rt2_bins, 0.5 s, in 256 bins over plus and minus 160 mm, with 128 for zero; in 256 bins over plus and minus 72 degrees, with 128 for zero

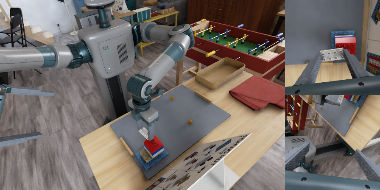R 510 -444 386, -33 66 -67, 23 -63 -74, 128. L 608 -141 140, -2 0 -100, 100 9 -2, 63. Camera 989 -353 732, -66 38 -65, 57 82 -10

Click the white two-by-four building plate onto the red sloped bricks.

0 128 128 128 128 128 128 0 142 132 118 127 128 123 148
